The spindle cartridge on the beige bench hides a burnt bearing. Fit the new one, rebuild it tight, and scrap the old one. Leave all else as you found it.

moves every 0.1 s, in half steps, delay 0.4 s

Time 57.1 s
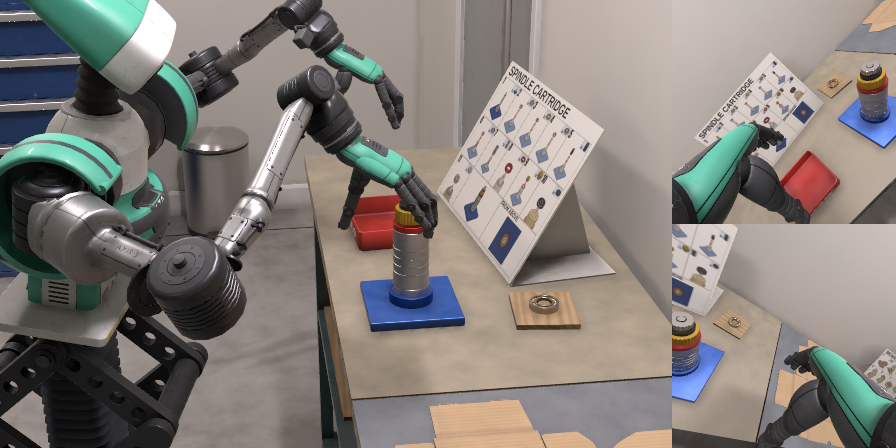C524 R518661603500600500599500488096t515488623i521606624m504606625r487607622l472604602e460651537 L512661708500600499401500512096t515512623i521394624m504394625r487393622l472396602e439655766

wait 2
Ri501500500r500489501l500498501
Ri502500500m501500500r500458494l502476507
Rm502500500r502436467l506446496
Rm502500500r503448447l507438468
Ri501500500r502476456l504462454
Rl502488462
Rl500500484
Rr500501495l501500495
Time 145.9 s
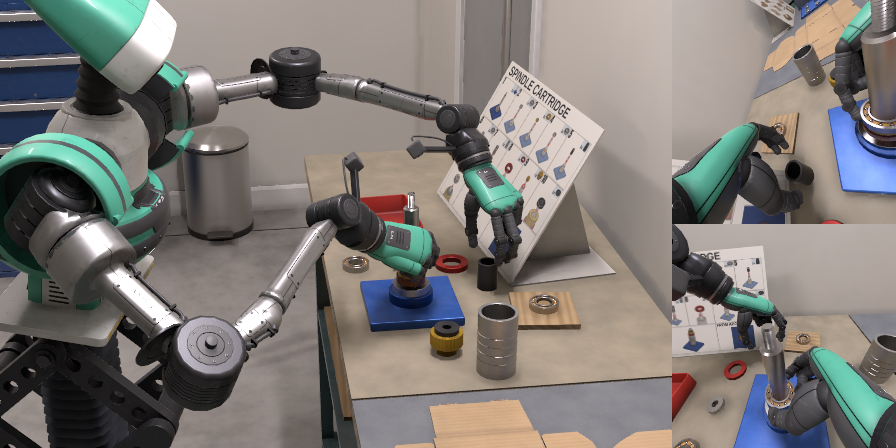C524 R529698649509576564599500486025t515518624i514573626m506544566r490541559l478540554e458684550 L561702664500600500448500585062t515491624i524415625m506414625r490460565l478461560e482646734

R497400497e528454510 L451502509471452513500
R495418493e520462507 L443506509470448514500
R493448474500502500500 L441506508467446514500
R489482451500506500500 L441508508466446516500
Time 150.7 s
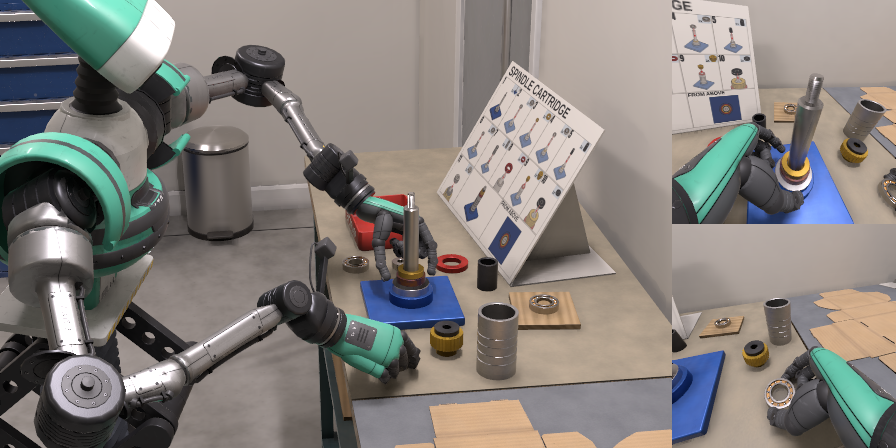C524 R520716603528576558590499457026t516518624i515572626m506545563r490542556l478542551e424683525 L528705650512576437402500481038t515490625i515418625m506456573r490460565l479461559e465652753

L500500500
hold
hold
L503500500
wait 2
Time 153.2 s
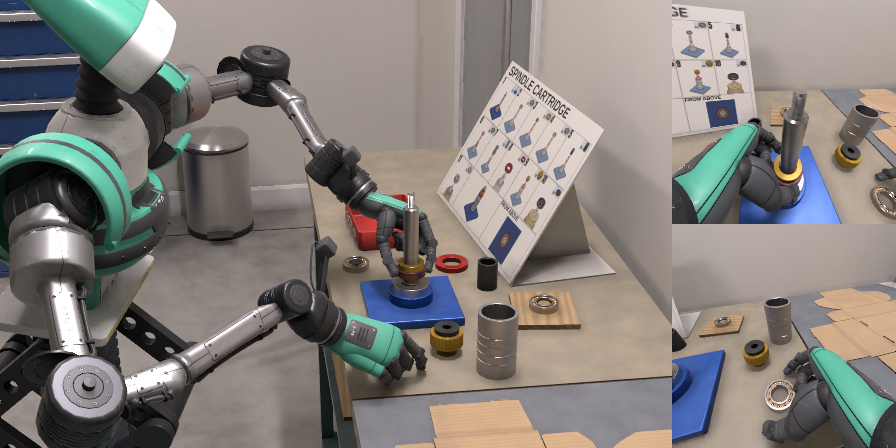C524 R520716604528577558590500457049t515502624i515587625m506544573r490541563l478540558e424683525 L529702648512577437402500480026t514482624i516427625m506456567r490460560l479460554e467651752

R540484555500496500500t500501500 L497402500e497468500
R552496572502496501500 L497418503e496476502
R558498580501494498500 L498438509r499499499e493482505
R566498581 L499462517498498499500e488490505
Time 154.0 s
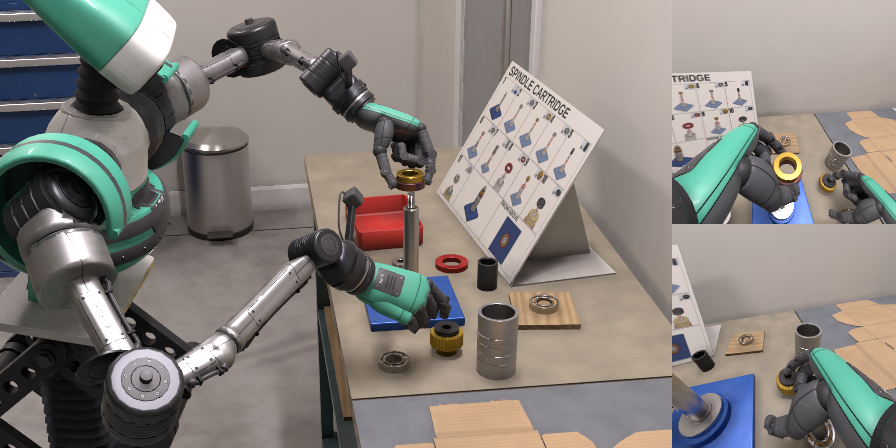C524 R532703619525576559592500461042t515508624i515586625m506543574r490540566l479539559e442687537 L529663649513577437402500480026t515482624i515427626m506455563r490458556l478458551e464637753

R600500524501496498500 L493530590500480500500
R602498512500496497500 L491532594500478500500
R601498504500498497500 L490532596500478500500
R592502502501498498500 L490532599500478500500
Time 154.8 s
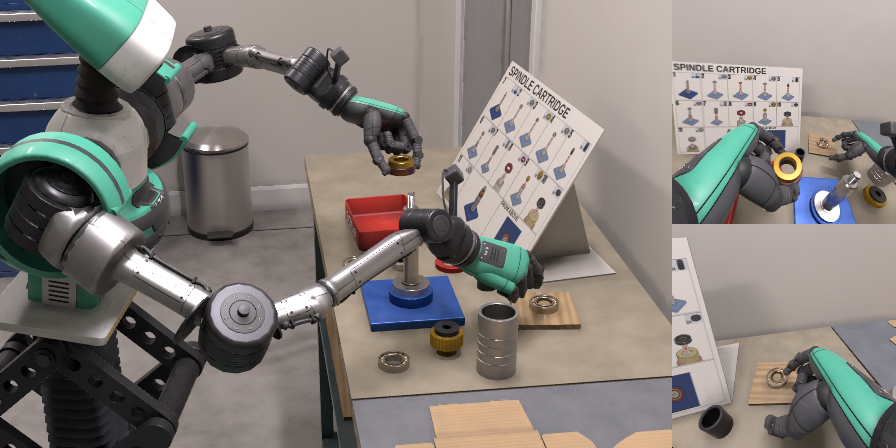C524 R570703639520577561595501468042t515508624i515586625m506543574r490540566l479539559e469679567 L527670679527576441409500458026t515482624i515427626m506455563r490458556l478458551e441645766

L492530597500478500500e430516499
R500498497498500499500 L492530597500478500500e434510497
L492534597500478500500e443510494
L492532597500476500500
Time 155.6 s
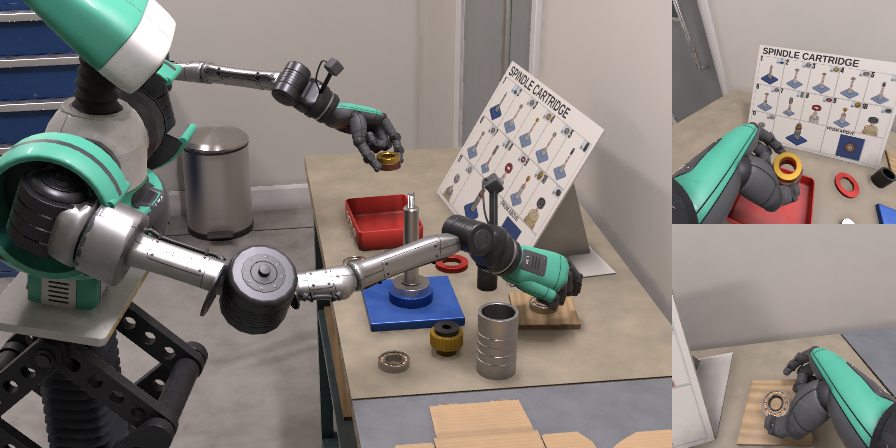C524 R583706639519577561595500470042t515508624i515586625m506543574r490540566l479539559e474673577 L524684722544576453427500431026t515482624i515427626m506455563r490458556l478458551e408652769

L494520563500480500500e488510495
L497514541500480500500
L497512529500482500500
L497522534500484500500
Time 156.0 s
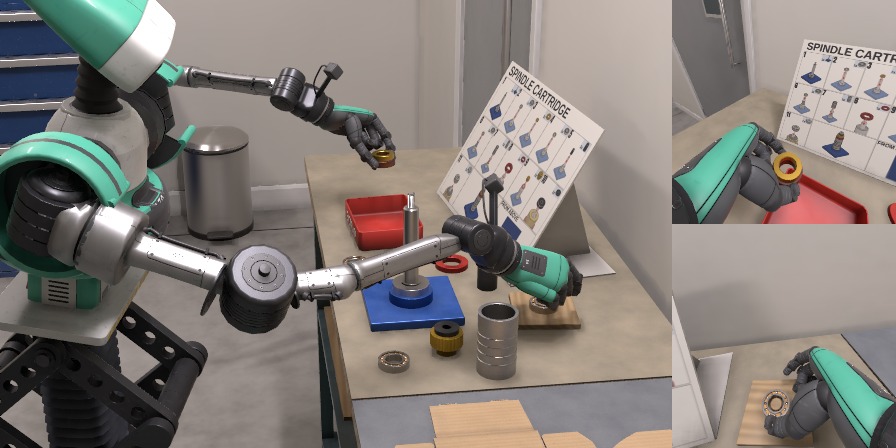C524 R583707639519577561595500470042t515508624i515586625m506543574r490540566l479539559e474673577 L522691743551576461439500420026t515482624i515427626m506455563r490458556l478458551e400652767

L495538543500488500500
L495554540500490500500
L497562529500488500500
L498554514500490500500
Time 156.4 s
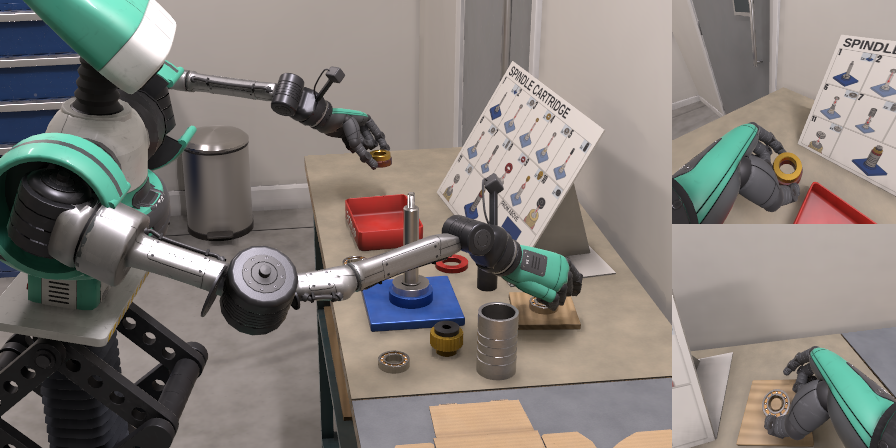C524 R583707639520577561595500470042t515508624i515586625m506543574r490540566l479539559e474673577 L521695754556576468451500413026t515482624i515427626m506455563r490458556l478458551e398653766

L500538503502494501500t503480496r500499500
L498518499
hold
hold
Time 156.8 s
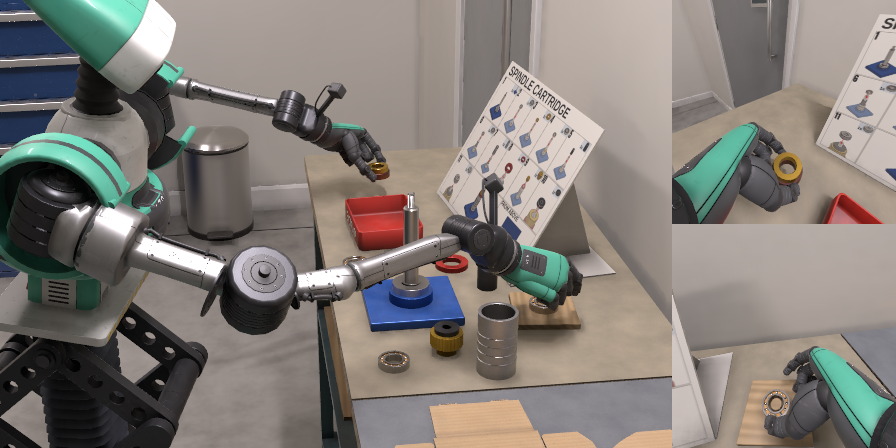C524 R583707639520577561595500470042t515508624i515586625m506543574r490540566l479539559e474673577 L520706763559576473459500409026t515482624i515427626m506455563r490458556l478458551e399654766

hold
hold
hold
hold
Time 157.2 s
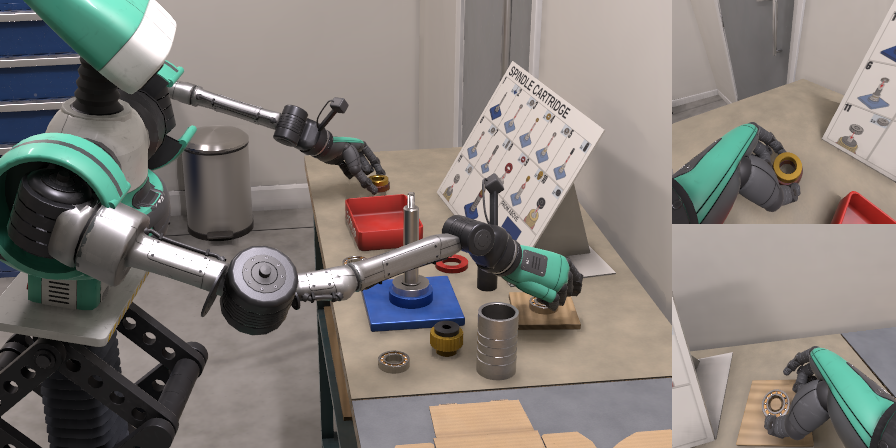C524 R583707639520577561595500470042t515508624i515586625m506543574r490540566l479539559e474673577 L520711763559577475462500408026t515482624i515427626m506455563r490457556l478458551e401654767

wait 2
R498508509 L500514500
R496518517 L500530500e506510502
R496526515 L500532500
R496530507 L500522500
R499528502 L498510499
R500524500
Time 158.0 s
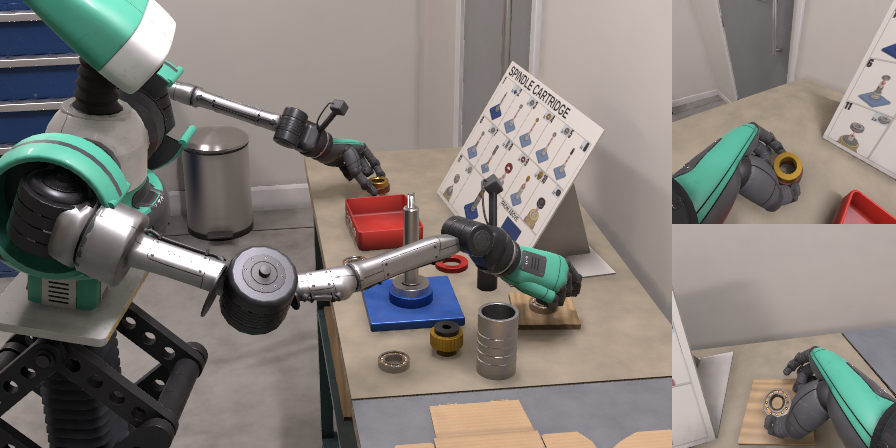C524 R582708640520577561595500470042t515508624i515586625m506543574r490540566l479539559e474673577 L520714763559577475462500408026t515482624i515427626m506455563r490457556l478458551e401654767

R500514500
R500508500
R502508501500500500500
Rt498500500
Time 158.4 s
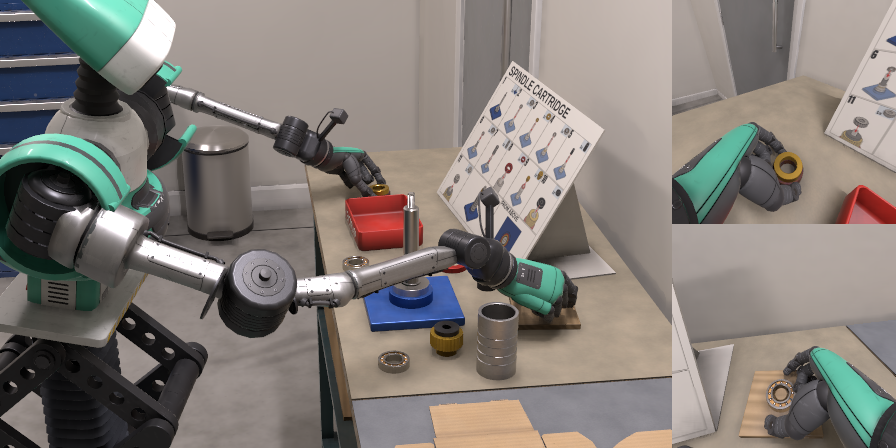C524 R582714642520577561595500470042t515508624i515586625m506543574r490540566l479539559e473676579 L521717763560576476462501408026t517482624i516427626m506455563r490457556l478458551e402656767

Ri499499501
R502506501t498503500i499495500 Lt500485497i501516496
R502504501t498509500i499490500 L498504499t500495499i500505499
R502500501t499512500i500488500 L500500500t500501500i500499500
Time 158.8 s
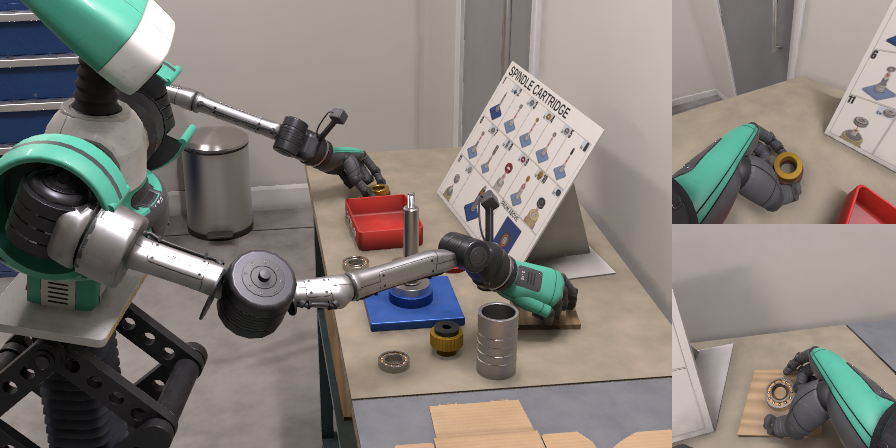C524 R582714641520576562595500470042t517508624i516586625m506543574r490540566l479539559e473676579 L521717763560576476462501408026t517482624i516427626m506455563r490457556l478458551e402656767

Rt499512500i500488500 L500500500i500499500
Rt499510500i500488500 Lt500501500i500498500
Rt499505500i500495500 Lt500502500i500498500
Rt500501499 Lt500505500i500494500m500500502r500501501l500501501
Rt500508498i501488497m500500497r500500498l500500498 Lt499510500i499488500m500501506r500502504l500500503
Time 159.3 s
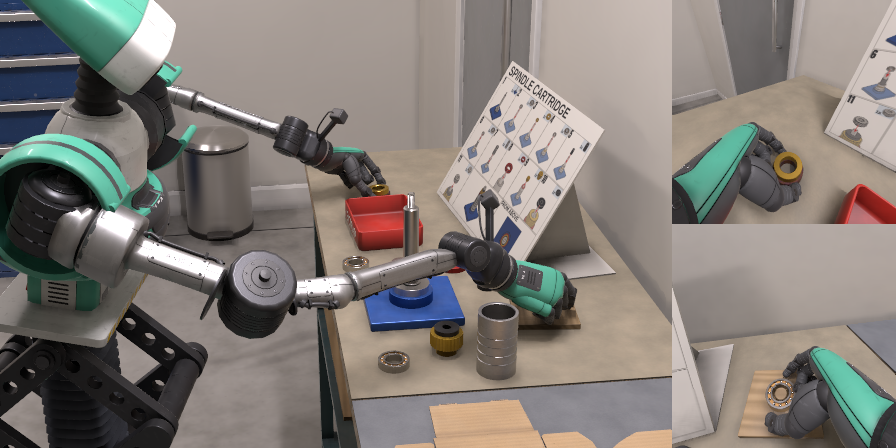C524 R582714642520576562595500470034t516513624i515580625m506543574r490540566l479539559e473676579 L521717763559577476462500408027t517483624i516426625m506455563r490457556l478458551e402656767

Rt501516497i502481495r500500497 Lt499507500i499487500m500502507r500501503l501502505
Rt501518497i502481495m500500497l501500497 Lt499504500i499489499m500501507r500501507l500501503
Rt501521496i502480495m500500497r500500497 Li499493499m500500506l501502504
Rm500500497r500500497l501501498 Lt499500500i499498500
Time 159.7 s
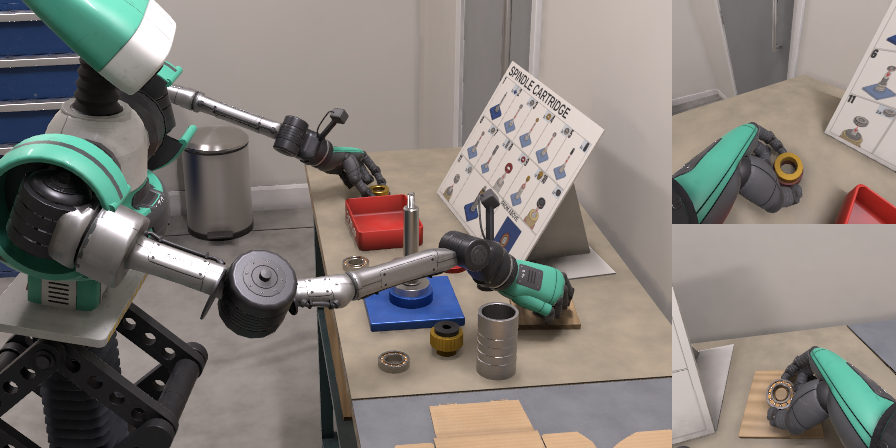C524 R582714642520576562595500470027t516517625i515575626m506543574r490540566l479539559e473676579 L520717763559577476462500408031t517486624i516424625m506455563r490457556l478458551e402656767

Rm500500497l500500498 Li500503500r500500502l501501503
Rm500500497r500500497l500500498 Lt499494500i500509501
Lt500486499i501516500m500500498r500500499l500499499
Rm500500497r500501497l500501498 Lt500479498i501521499m500500497r500500497l501500497
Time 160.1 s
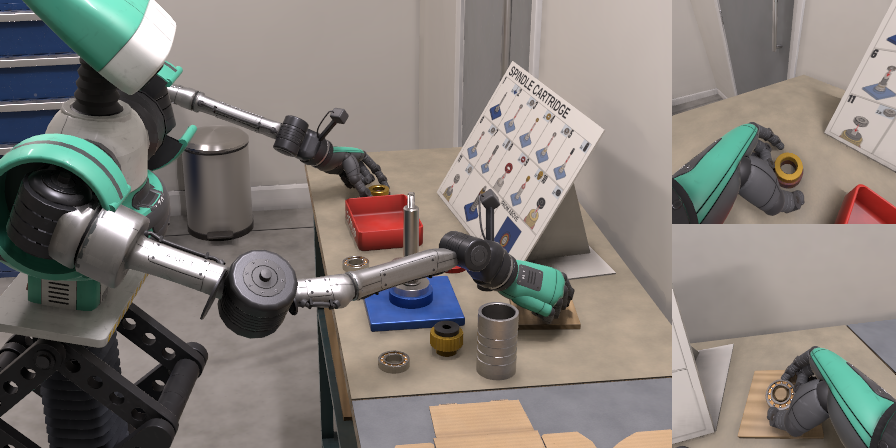C524 R582714642520576562595500470025t516518624i515572625m506543571r491540563l479539556e473676579 L520717763559577475462500408044t516492624i515409625m506457572r490459563l478460556e402656767

L500502500t500487499i501516499m500500497l501499497
Rm500500497l500501498 Lt500489499i501510499m500500497r500500497l501499498
Rm500501498r499501499 Lt500497500i500502500m500500497r500500497l501499498
Lt499501500i499498500m500500497l500500498
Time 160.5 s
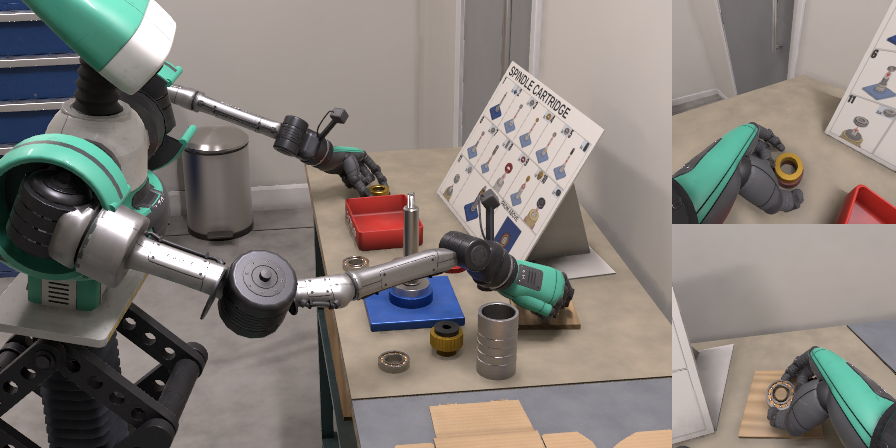C524 R582714642520576562595500470025t516518624i515572625m506543567r491540559l479540554e473676579 L520717763559577476462500408036t516487624i515416626m506456573r490459565l479461558e402656767

Lm500500499r500499499l499500500
Rm500501499r500501499l500501499 Lm500500502r500500502l500500502
hold
Lm500500503r500500503l501501503
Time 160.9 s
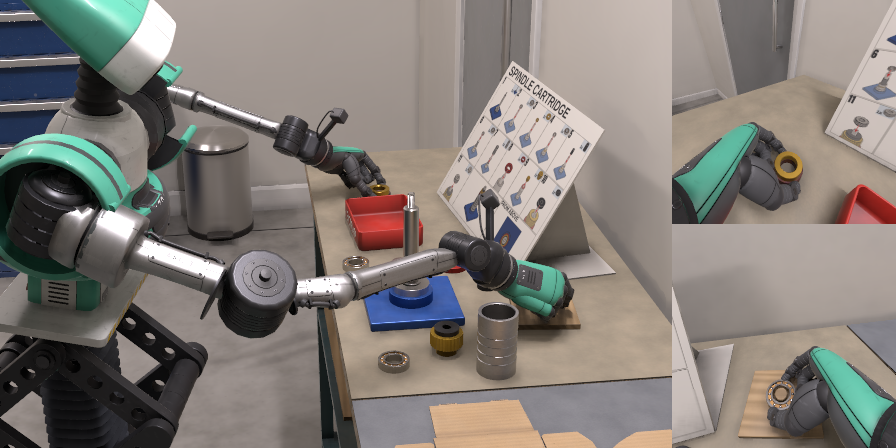C524 R582714642520576562595500470026t516518624i515572625m506544563r490541557l478541552e473676579 L520717763559577475462500408026t516480624i516424626m506456569r490459561l479460555e402656767

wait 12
R500478500t501531492i504471491m500500501r500501500
R500452500t502539487i506464486
R500422500500498500500i507463485
R497408500500494500500t503537488i506465487
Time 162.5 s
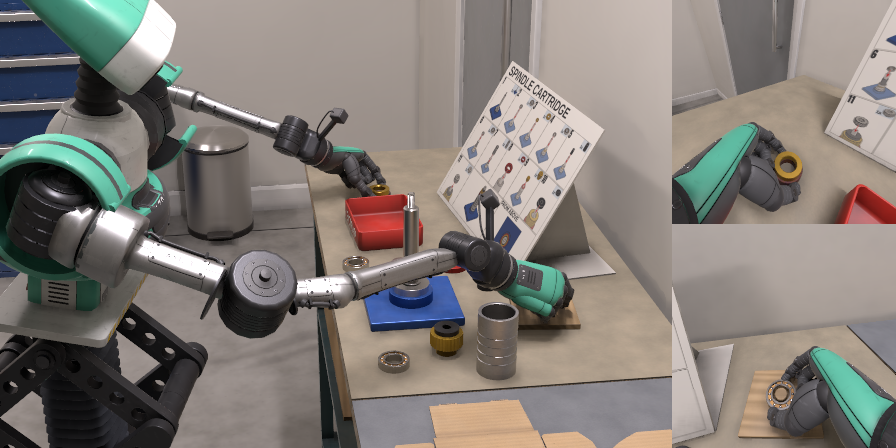C524 R582714642520576562595500470026t516518624i515572625m506545562r490542556l478542551e473676579 L520717763559577475462500408027t516481624i515423625m506456571r490459564l479461558e402656767

R490400502500494500500t504540486i507462485m500500499
R479402503500496500500
R460412508500494500500
R440424510502492501500
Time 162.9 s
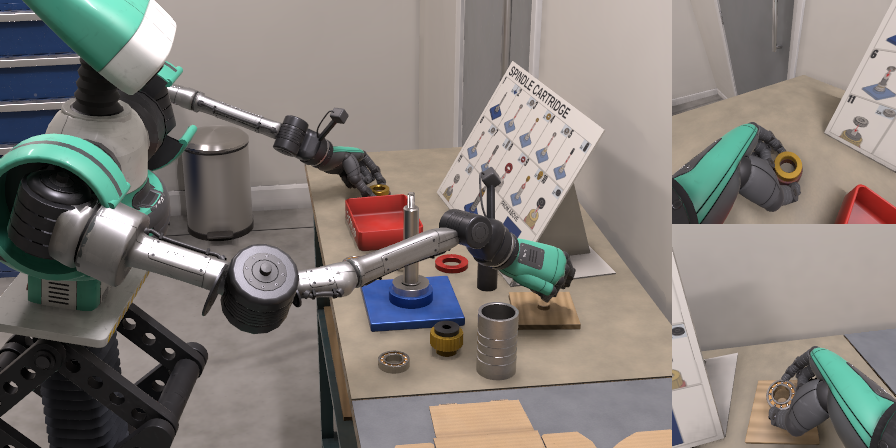C524 R582702641519577562596500471025t514519624i514572625m506545563r490543556l478542551e474673577 L520717763559577476462500408027t516482624i515423625m506456571r490459564l479461558e402656767

R423438511502492501500e485504456
R414448512500494500500
R410452514500494500500t506539486
R410454514500492503500 Lm500500501r500500501
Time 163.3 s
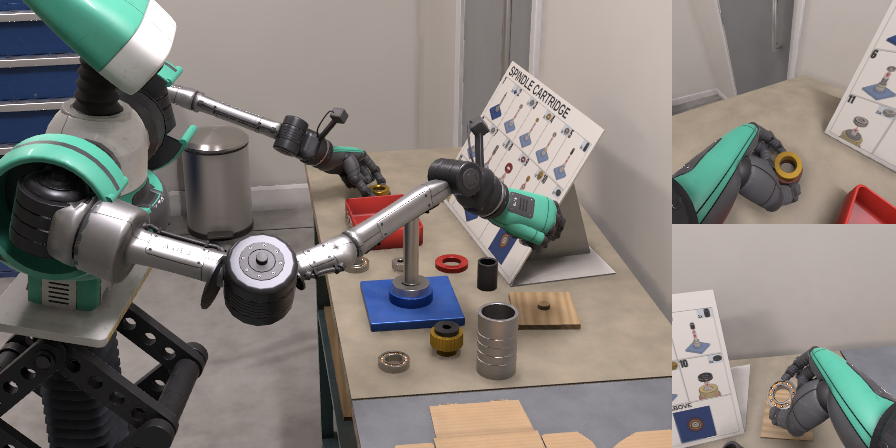C524 R575682642517576562597499475025t513519624i514572625m506545562r490543556l478542551e475666571 L520717763559577475462500408027t516482624i515423625m506456571r490459564l479461558e402656767

R412454515500492503500
R412454515499494502500
R413454514499494502500
R417458512500494500500
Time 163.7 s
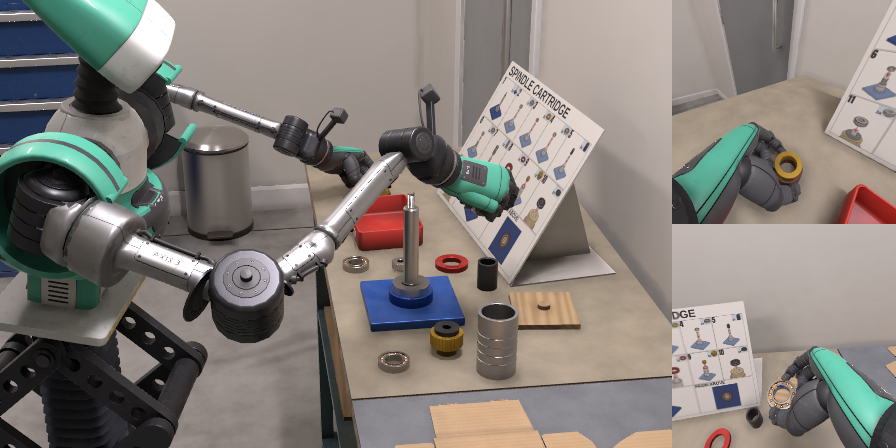C524 R556671645515576563598499479025t514519624i514572625m506545562r490543556l478542551e472667561 L520717763559577475462500408027t516482624i515423625m506456571r490459564l479461558e402655767

R431476510502492501500e495502488
R448496509e494510492
R471516507500496503500e492514494
R488526505499496502500
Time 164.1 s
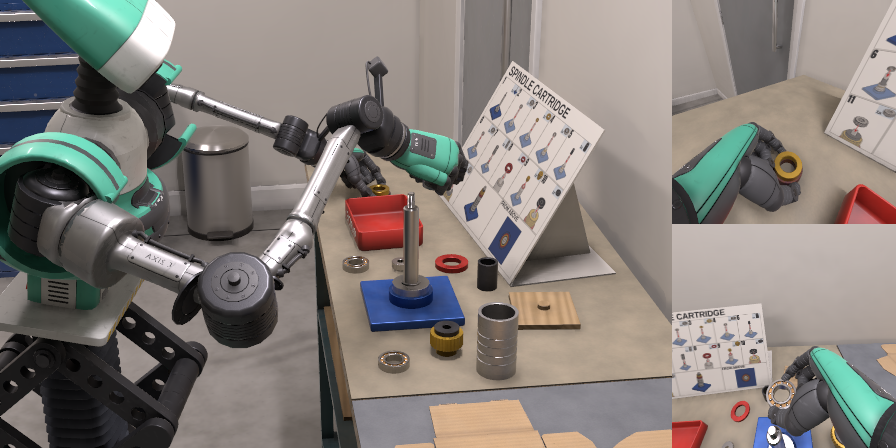C524 R537661647512577563598499482025t515519624i514572625m506545562r490543556l478542551e470665555 L520717763559577475462500408027t516482624i515423625m506456572r490459564l479461558e402655767

R496522502 Lt499499500i500501500
hold
hold
hold
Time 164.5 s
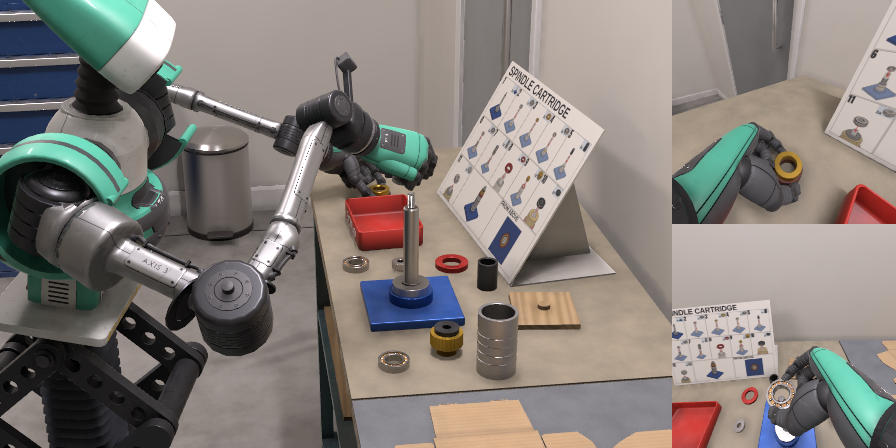C524 R527661648509576564599500486025t515519624i514572625m506545562r490543556l478542551e468666552 L520717763559577475462500408027t516482624i515423625m506456572r490459564l479461558e402656767

hold
hold
R502500501
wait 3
R510512503 L502492501t500499500
R516526506 L502482501t500501500i500501500
R512538505 L502484501i500499500
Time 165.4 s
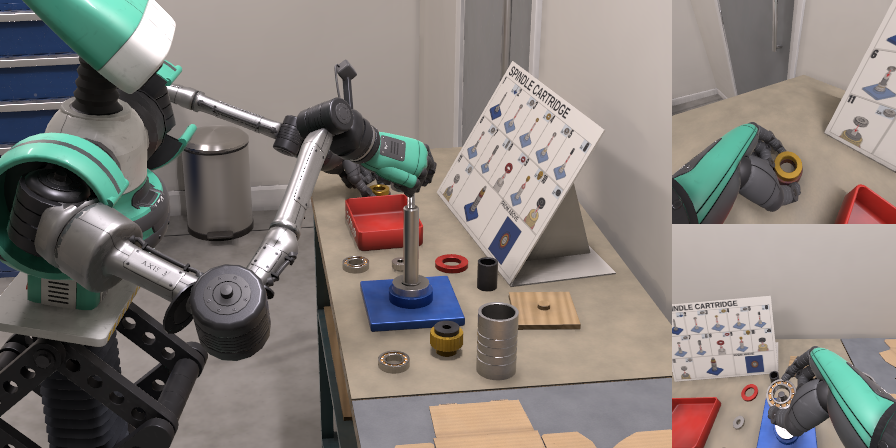C524 R527663648509577564599500486025t515519624i514572625m506545562r490543556l478542551e467668552 L520717763559577475462500408027t516482624i515423625m506456572r490459564l479461558e402655767

R503542500 Lt500504500i500497500
R500534497 Lt500507500i500493500m500500501r500500501l500500501
R498518499 Li500495500m500500502
R499508504 Lt500505500l500500501
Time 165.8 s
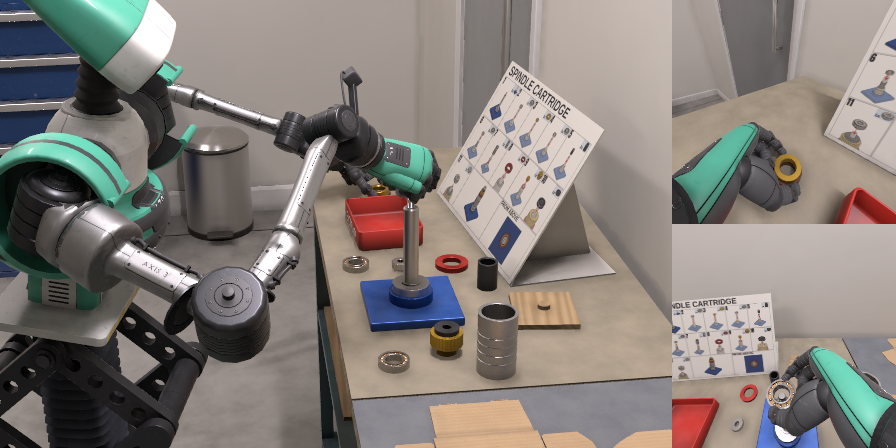C524 R530667649508577564599500487025t515519624i514572625m506545562r490543556l478542551e467669552 L521714763559577475462500408027t516482624i515423625m506456572r490459564l479461558e402655767

R501506506
R500506503 Lr500501501
R500506500
R501504498
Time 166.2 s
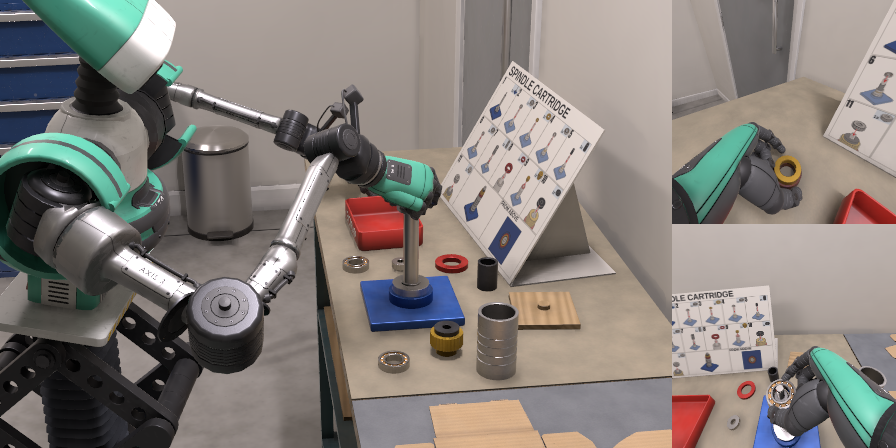C524 R530673649509576564599500486025t516519624i514572625m506545562r490543556l478542551e465672551 L521714763559577475462500408036t515488624i515417625m506456573r490459565l479461559e402655767

hold
hold
R500520500t502539486
R500544500
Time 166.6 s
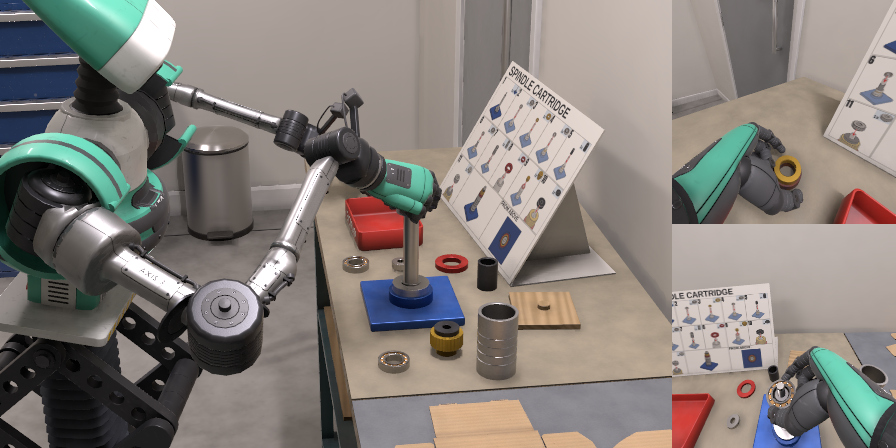C524 R530674649508577564599500486025t516519624i514572625m506545562r490543556l478542551e465673551 L521714763559577475462500408038t516490624i515417625m506456574r490460566l479461559e402655767

R502564501
R500570500
R500576500
R500576500
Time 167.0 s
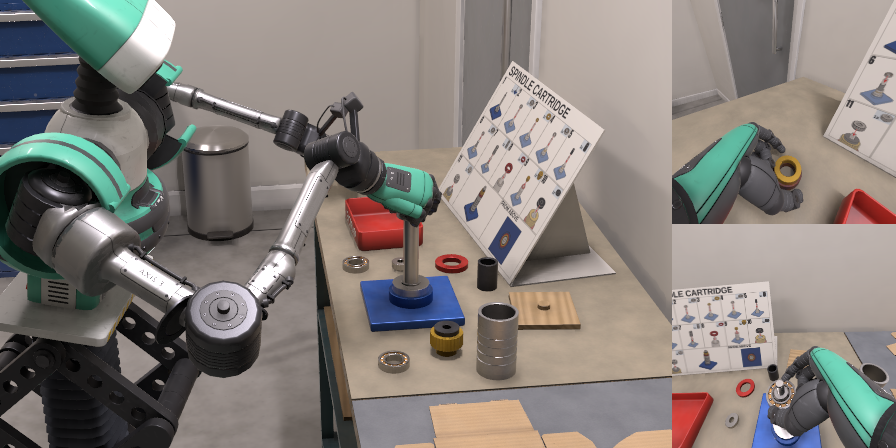C524 R529677649509577564599500486025t515519624i514572625m506545562r490543556l478542551e465673551 L521714763559577475462500408038t516490624i515417625m506456574r490460566l479461559e402655767

R500566500
R500556500
R500540500
R500530500
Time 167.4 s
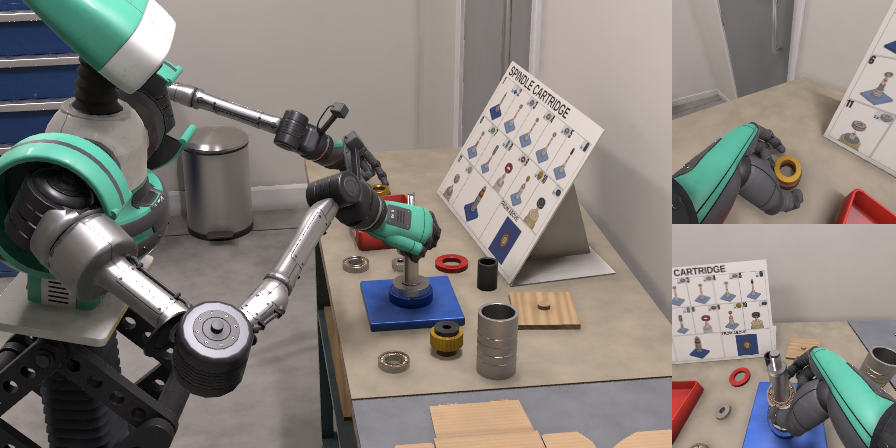C524 R529693649508577564599500487025t514519624i514572625m506545562r490543556l478542551e461679550 L521714763559577475462500408038t516490624i515417625m506456574r490460566l479461559e402655767

R500514500
hold
hold
hold
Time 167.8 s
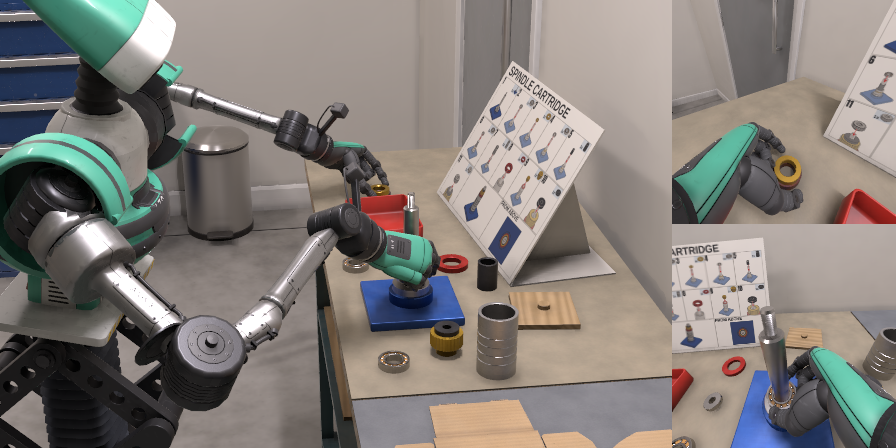C524 R529704649508576564599500487025t514519624i514572625m506545562r490543556l478542551e457684549 L521714763559577475462500408038t516490624i515417625m506456574r490460566l479461559e402655767

R500504500t501521495i503479495 L503500500t500494500i500505500
R502500501t500501500i500500501 Lt500489500i500511500
Rt500499500i500501500 L503500500t500488500i500512500
Rt500499500i500501500 Lt500490500i500512500
Rt500499500i500502500 Lt500491500i500502500
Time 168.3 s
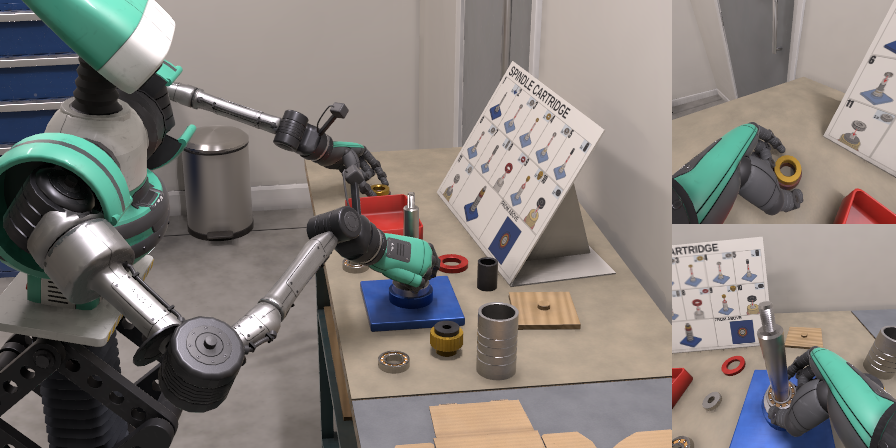C524 R529704649509576564599500487025t515519624i514572625m506545562r490543556l478542551e457685549 L521714763559577475462500408038t516490624i515417625m506456574r490460566l479461559e402655767

Rt500498500i500502500 Lt500496499i501507498r500500499
Rt500493500i500508500m500499504r500499502l500499503 Lt501489497i502514496m500500497r500500497l500499498
Rt501490500i501511500m500498507r500498506 Lt501484495i503522494l501500497
Rt500493500i501508500m500498508r500499505l501498506 Lt501482495i502519495m500500497r500500497l501499497
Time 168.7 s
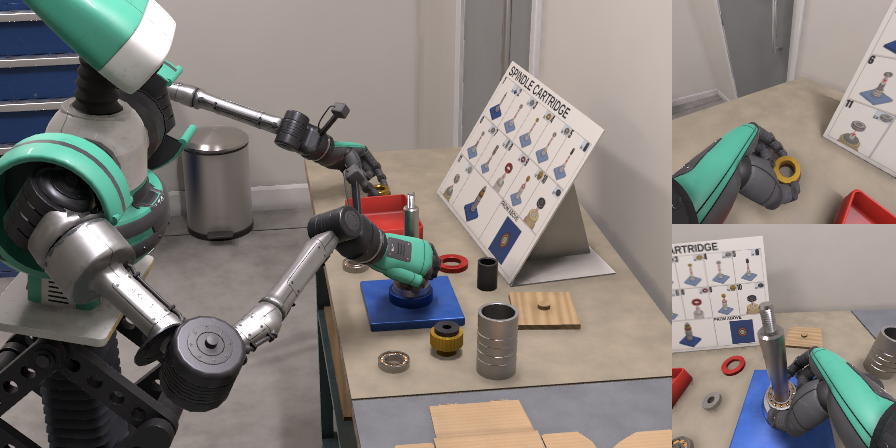C524 R530704649508576564599500487029t515516624i514575625m506545562r490543556l478542551e457685549 L521714763559577475462500408023t515480625i515428626m506456574r490460566l479461559e402655767

Rt500497500m500500507l500499503 Lt501480495i502520495m500500497r500500497l501499498
Rm500501505r500500502l500500503 Lt502480496i502519495m500500497r500500497l500500498
Rr500500502l500500502 Lm500500497r500500497l500500498
R496496489m500500502 L500486500t503470491i504529490m500500497r500500497l500500498
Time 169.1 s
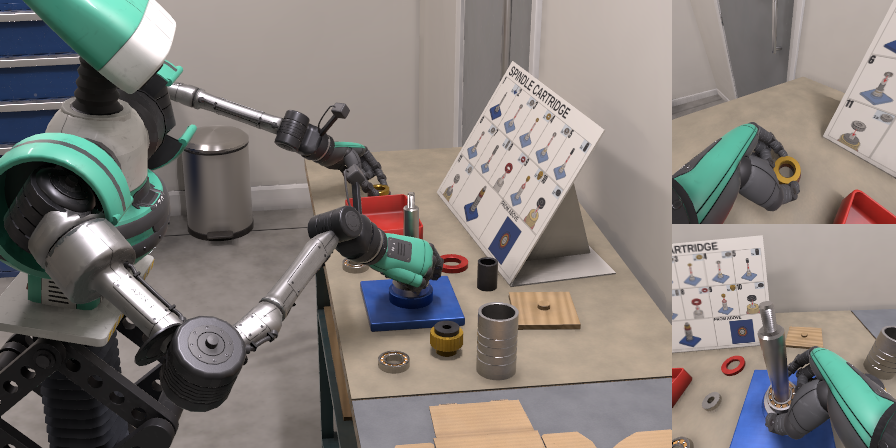C524 R530704650508576564599500487040t515509624i514584626m506543567r490541560l478541554e457685550 L521714763559577475462500408022t515480624i516429625m506456571r490460564l479461557e402655767

R493492468r500500502e482500477 L500464497t504463486i505536485m500500497l500499498
R491490445l500500501 L499454489t504462486i506537485m500500497r500499498l500499498
R488488427 L499458476500504497500t504462486i506538484m500500497l500499498
R486488423500504500500r500499501 L501466462500510497500m500499498r500499498
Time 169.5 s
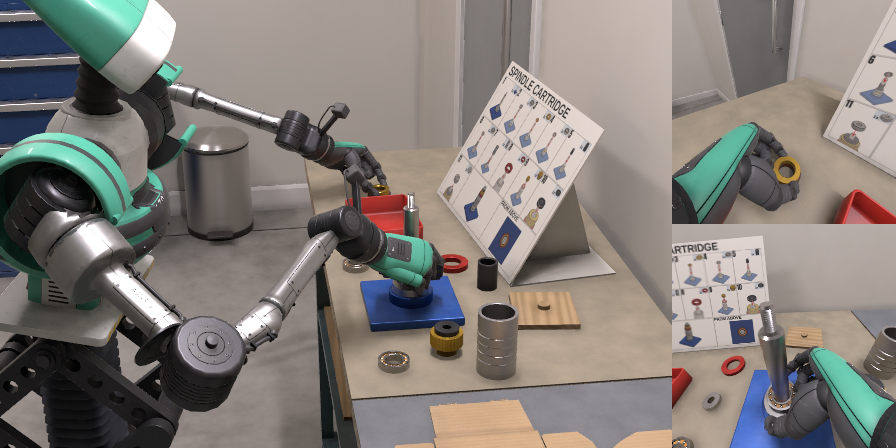C524 R530704649508576564599500487043t515507624i515585626m506544573r490541563l478540557e457685550 L521714763559577475462500408022t515479624i515429625m506456568r490460560l479460554e402655767

R484498432500508500500l501499501 L503470443500516500500e500502500
R481506432500514500500r500499501 L505468426500520500500e507502501
R477512421500522500500 L505462413500522500500t505462485m500499499r499499499e510498503
R476514413500524500500 L504458404500524500500e523494504
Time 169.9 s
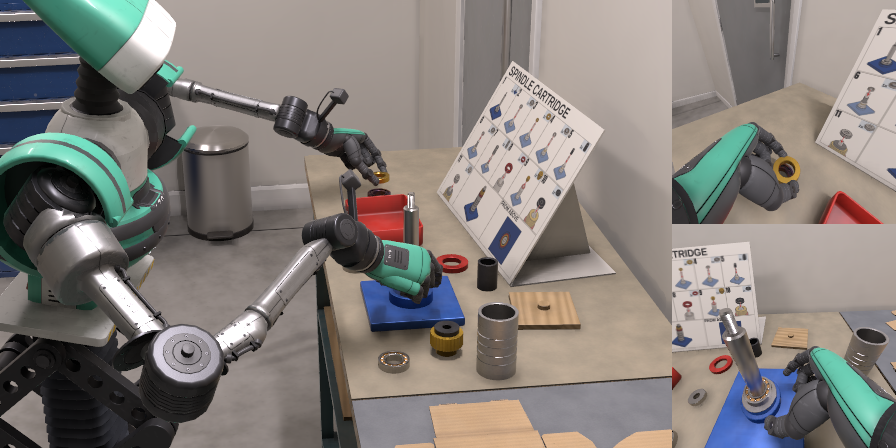C524 R528702637509576564599500486042t515507624i515585626m506543574r490541565l478540559e452683541 L521705760559576474460500408021t515478624i515430625m507456564r490459558l478459552e400654767

R475516414500524500500 L504458402500524500500e530496504
R479512428500520500500 L505458403500524500500r500498499e533496507
R486510452499516502500 L505460403500524500500e543496507
R492508470500512500500 L507458404500526500500
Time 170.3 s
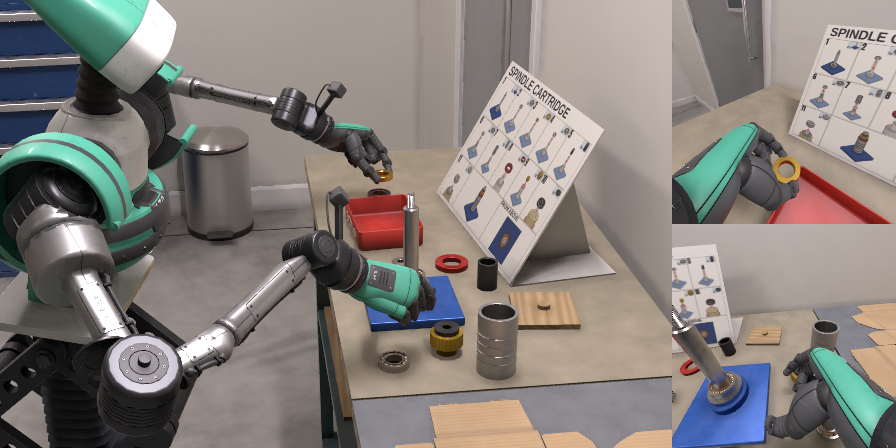C524 R524704620518576562596500473042t515507624i515585626m506543574r490540566l479539559e441680531 L522698743555576466447500415021t515478624i515429625m506455563r490459556l478459551e401654767

R494516482500508500500 L507460404500526500500
R496516489 L505458403500524500500
R498508493 L505458400500524500500
L507460401500524500500
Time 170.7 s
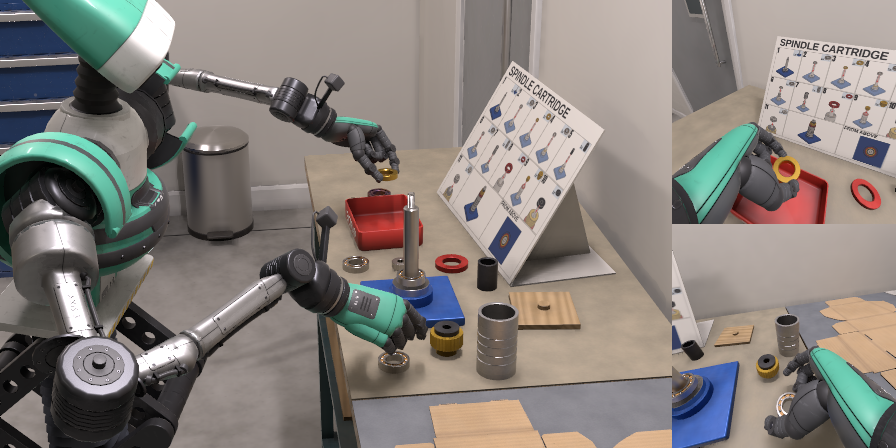C524 R521706606526576559591500460042t515507624i515585626m506543574r490540566l479539560e429676523 L523689721548577457432501426021t516478624i515429625m506455563r490457556l478459551e409653769

R500500500 L507460404500524500500
L507458404498524499500
L505458403498524499500
L504458402500524500500
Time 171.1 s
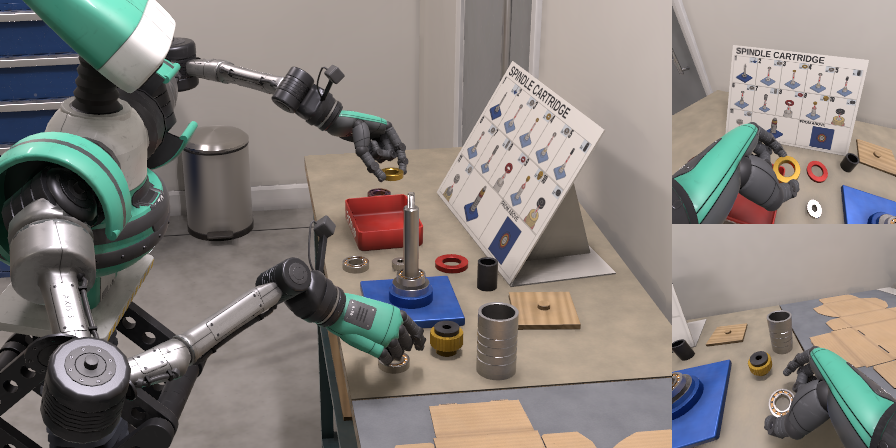C524 R520708604528576559590500457042t515507624i515585626m506543574r490540566l479539560e427676522 L524680699539577449420501440021t516478624i515429625m506455563r490457556l478459551e423650769

L505458403500524500500
Re500502500 L506458406500524500500e573464462
L506460409500522500500t503463486
L504466423498520499500
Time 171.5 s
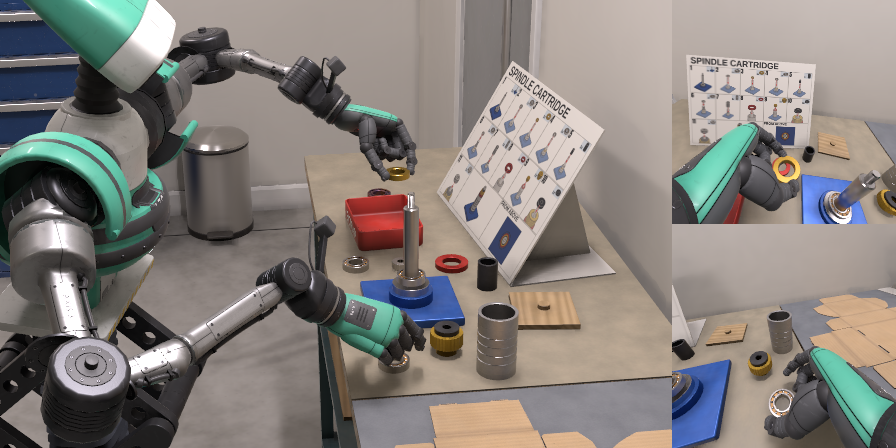C524 R520708604528576558590500457042t515507624i515585626m506543574r490540566l479539560e427676522 L526672677529577443411500455021t516478624i515429625m506455563r490457556l478459551e440645767

R500498500500502500500 L502476442498518499500
L501492464500514500500
R499500502 L501510480500508500500
L501516490498504499500
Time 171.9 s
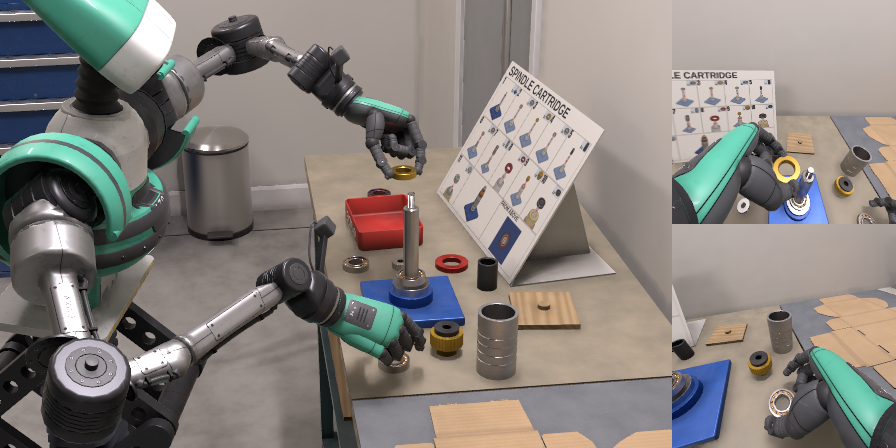C524 R520708604527576558590500457042t515507624i515585626m506543574r490540566l479539560e427676522 L527663657518577439404500472021t516478624i515429625m506455563r490457556l478459551e457638758

L501510496498502499500
hold
hold
hold
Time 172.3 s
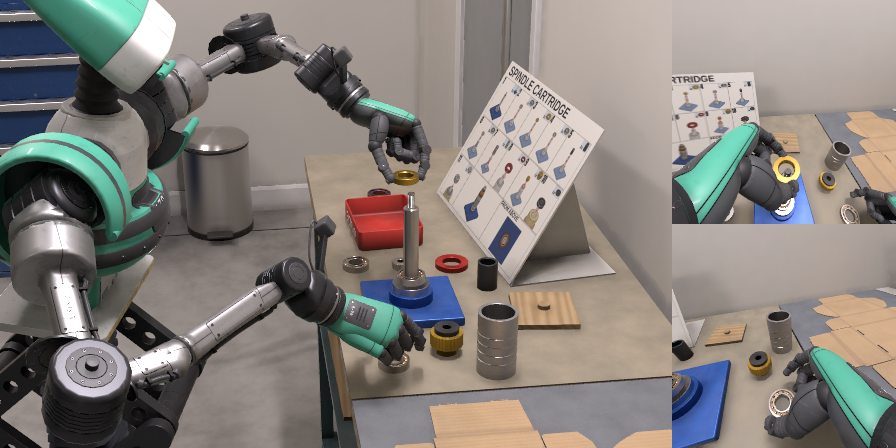C524 R520708604528576558590500457042t515507624i515585626m506543574r490540566l479539560e427676522 L527663649513577437402500480021t515478624i515429625m506455563r490457556l478459551e463636754

R497516500 L507512498
R496534502 L514528496
R497538500 L510540498
R500530500 L503542500e501506498
R500516500 L499530502
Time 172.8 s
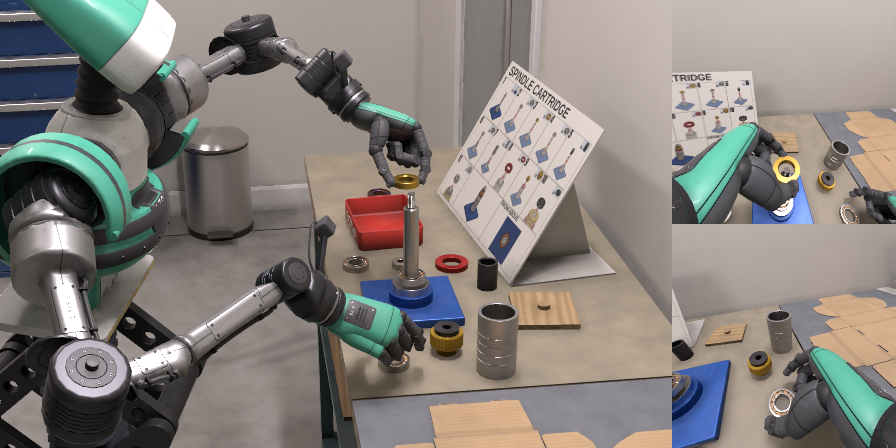C524 R520708604528576558590500457042t515507624i515585626m506543574r490540566l479539560e427676522 L527664649513576437402500481021t515478624i515429625m506455563r490457556l478459551e463637754

L499516502
L500510497
L502504494
L501506498
